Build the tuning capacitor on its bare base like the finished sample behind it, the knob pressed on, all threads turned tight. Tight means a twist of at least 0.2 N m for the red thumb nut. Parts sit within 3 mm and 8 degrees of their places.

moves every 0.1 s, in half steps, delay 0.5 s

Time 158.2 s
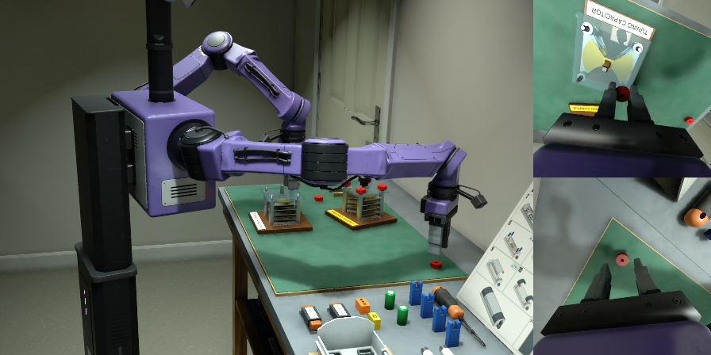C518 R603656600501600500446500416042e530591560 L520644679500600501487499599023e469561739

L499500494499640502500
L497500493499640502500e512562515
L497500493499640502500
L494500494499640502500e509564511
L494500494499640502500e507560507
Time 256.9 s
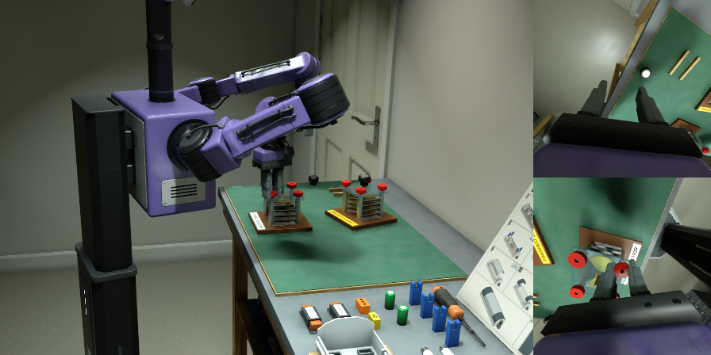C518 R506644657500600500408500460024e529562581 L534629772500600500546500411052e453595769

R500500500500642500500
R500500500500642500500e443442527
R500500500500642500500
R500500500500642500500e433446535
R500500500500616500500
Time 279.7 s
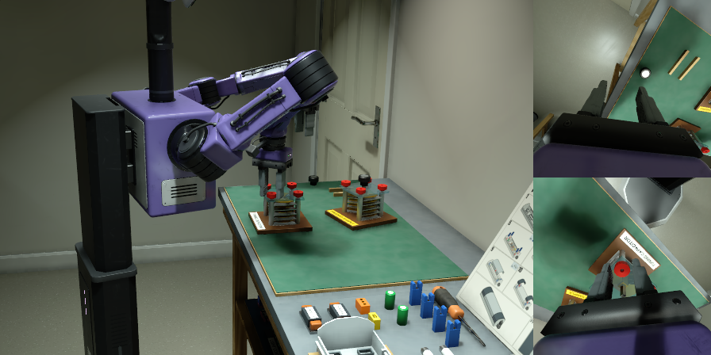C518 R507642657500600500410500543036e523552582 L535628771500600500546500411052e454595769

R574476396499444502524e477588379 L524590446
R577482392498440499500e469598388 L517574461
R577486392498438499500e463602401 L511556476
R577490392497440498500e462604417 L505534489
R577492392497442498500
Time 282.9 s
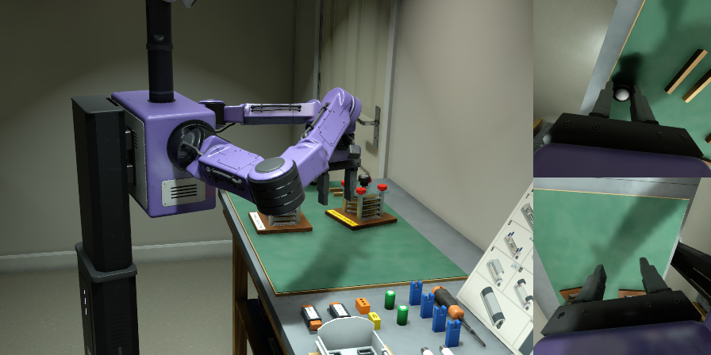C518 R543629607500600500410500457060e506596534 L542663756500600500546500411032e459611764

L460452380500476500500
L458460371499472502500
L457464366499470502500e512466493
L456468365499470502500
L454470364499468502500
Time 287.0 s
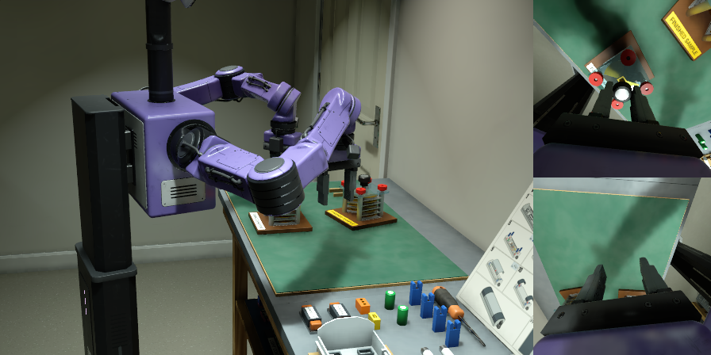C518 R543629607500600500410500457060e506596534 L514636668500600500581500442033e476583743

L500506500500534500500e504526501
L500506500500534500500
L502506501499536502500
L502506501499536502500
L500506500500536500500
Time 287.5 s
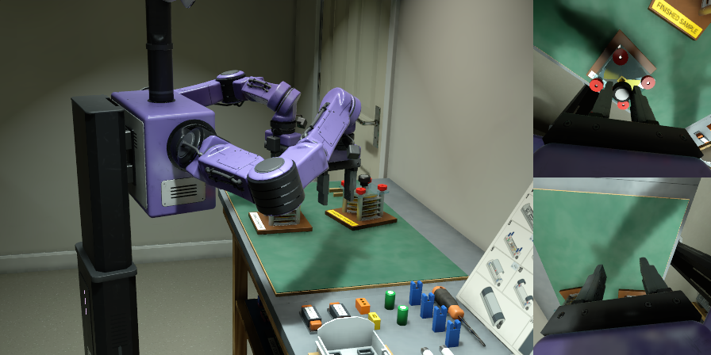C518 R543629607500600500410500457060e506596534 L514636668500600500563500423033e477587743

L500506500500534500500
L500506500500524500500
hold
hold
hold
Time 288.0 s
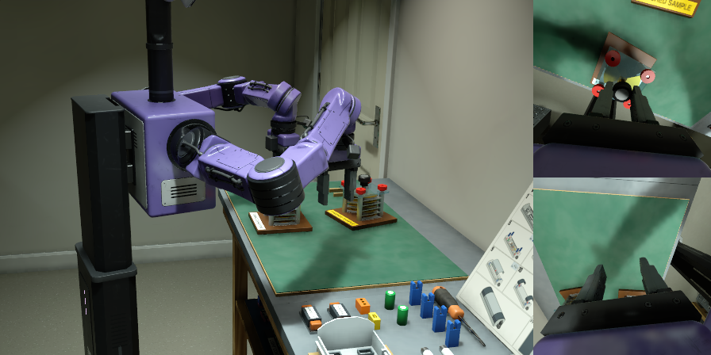C518 R543629607500600500410500457060e506596534 L514636668500600500541500409033e478591743

hold
L500506500500502500500
L500506500500512500500
L500506500500522500500e502522501
L500506500500532500500
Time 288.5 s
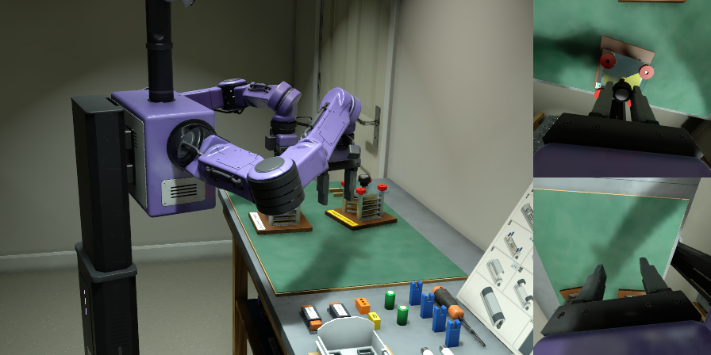C518 R543629607500600500410500457060e506596534 L514636668500600500529500404033e478592743

L500506500500534500500
L500506500500536500500
L502504501500534500500
L502504501500536500500
L502504501500534500500e503524495
L500504500500534500500
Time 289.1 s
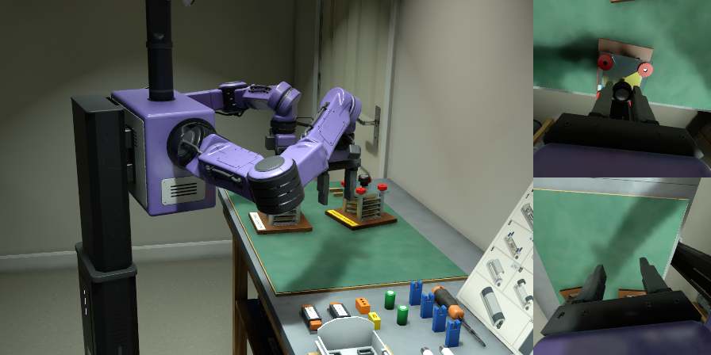C518 R543629607500600500410500457060e506595534 L514636668500600500514500401033e478595743

L500504500500534500500
L500500500500536500500
L499498502500536500500
L499498502500536500500
L499500502500536500507
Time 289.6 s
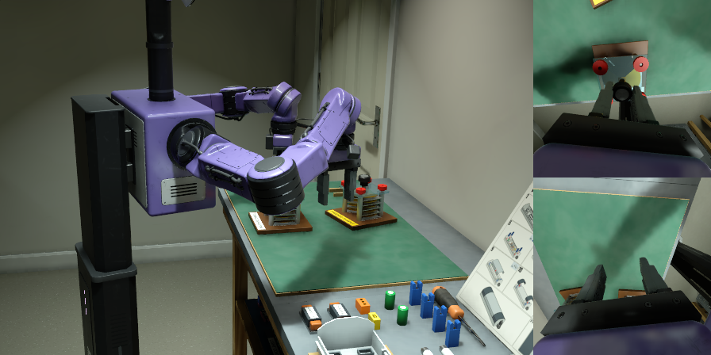C518 R543629607500600500410500457060e506596534 L514636668500600500488500401033e479599742

L499500502500536500500e503520492
L499500502500534500500
L502500501500524500500
hold
hold
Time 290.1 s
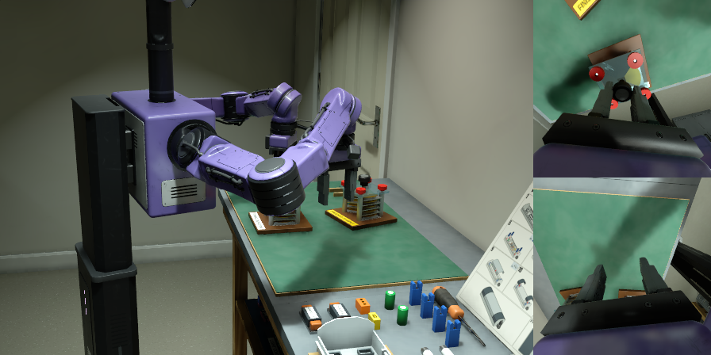C518 R543629607500600500410500457060e506596534 L514637668500600500462500407033e479601742

hold
hold
L499500502501502498507
hold
hold
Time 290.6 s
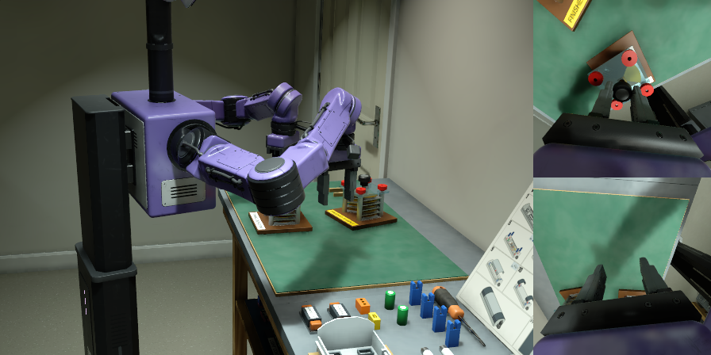C518 R543629607500600500410500457060e506596534 L514636668500600500449500414033e479604741

hold
L499500502500494500490
L501500503500486500500
L499504502
L499508502500492500500
L499512502
L500512500
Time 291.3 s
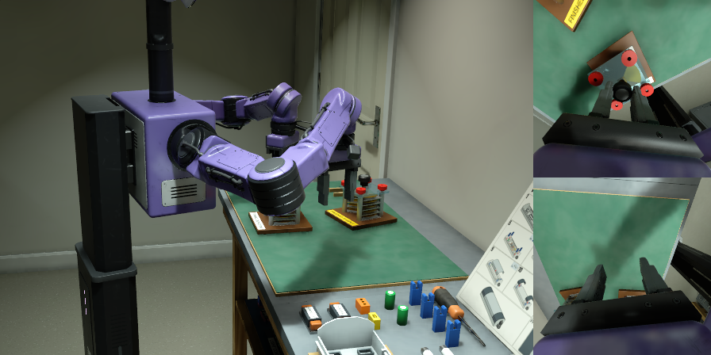C518 R543629607500600500410500457060e506596534 L514636668500600500448500414032e479604741

L502512501
L500512500
L499516502
L499518502
L499522502
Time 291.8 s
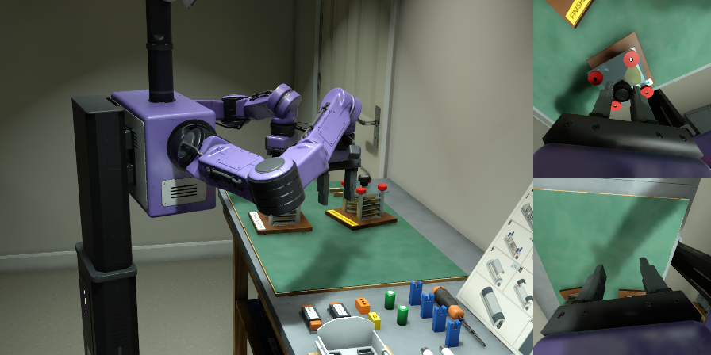C518 R543629607500600500410500457060e506596534 L514638668500600500454500411032e479604741

L499528502
L499532502
L501534503
hold
hold
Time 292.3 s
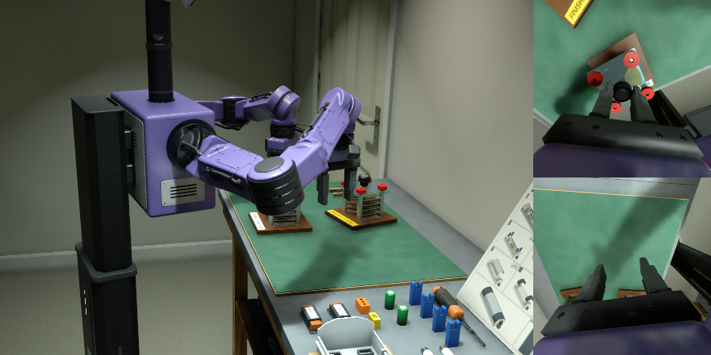C518 R543629607500600500410500457060e506596534 L514639668501600500454500411032e479605742

hold
hold
L499522502
L499516502e499514497
L499508502
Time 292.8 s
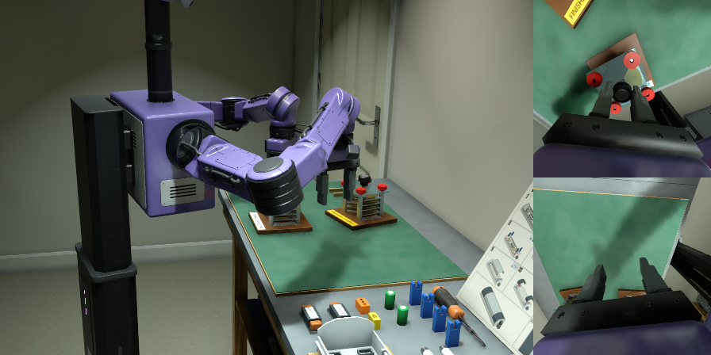C518 R542629607501600500410501457060e506596534 L514639668502600499454500411033e479605742

L499504502
L499500502
L499498502
hold
L499496502
hold
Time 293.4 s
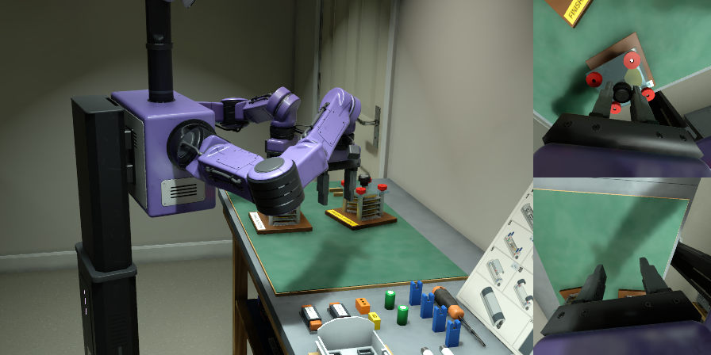C518 R543629607500600500410500457060e506596534 L514639668501600500454500411032e479606741

hold
L499498502
L500498500501500503520
hold
L500500500
hold
L499498502500500500500
L499480502
L498458503
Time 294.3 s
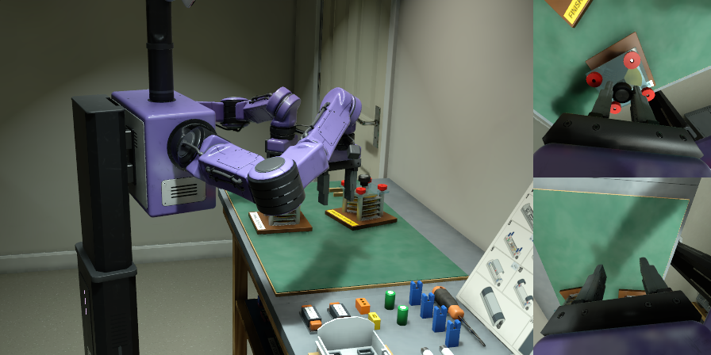C518 R543629607500600500410500457060e506595534 L514639668500600500454500411052e479605741

L493440514
L485434533e486454524
L473440566
L461452594
L451462616
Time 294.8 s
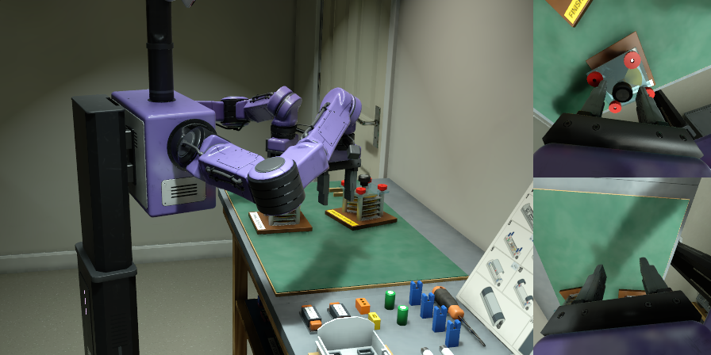C518 R543629607500600500410500457060e506596534 L514637668500600500454500411052e479602741

L446472625e413490598
L442478630e401496595
L444482631e391500588
L444486631e381504581
L444486631e378504568
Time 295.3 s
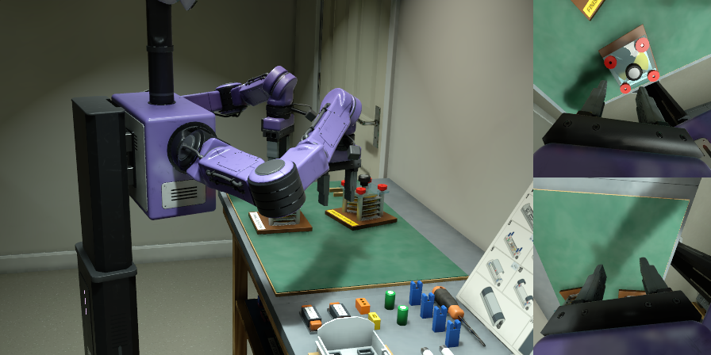C518 R543629607500600500410500457060e506596535 L509625680500600500454500411052e470594754

L446488625
L451494614e383496542
L462502590e402494528
L473508566e428500517
L486508536
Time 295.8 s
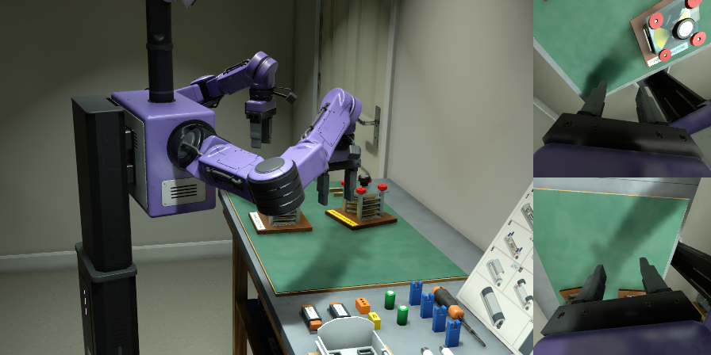C518 R543629607500600500410500457060e506596534 L497620708501600499455500411052e447594773

L494504516
hold
hold
hold
hold
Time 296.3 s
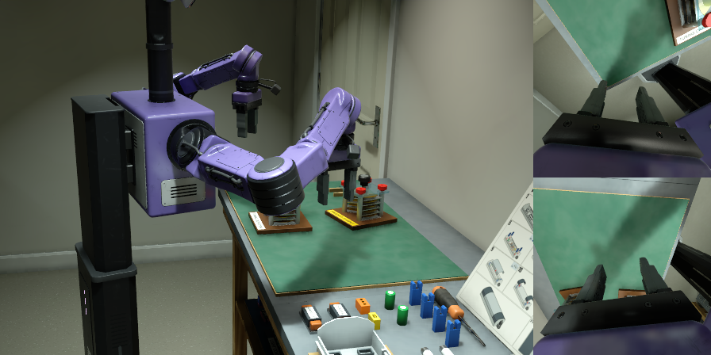C518 R543629607500600500410500457060e506596534 L488620728500600500454500411052e427595779

hold
hold
hold
hold
hold
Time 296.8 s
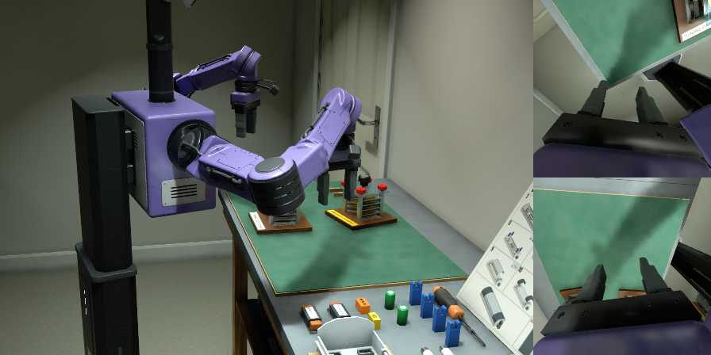C518 R543629607500600500410500457060e506596534 L487620729500600500454500411052e427595779

hold
hold
hold
hold
hold
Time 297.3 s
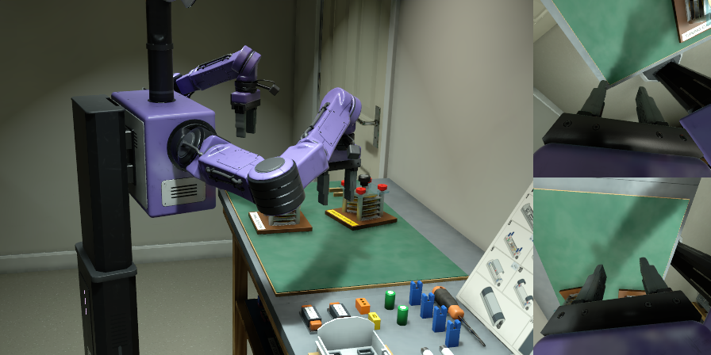C518 R543629607500600500410500457060e506596534 L487620729500600500454500411052e427595779

done
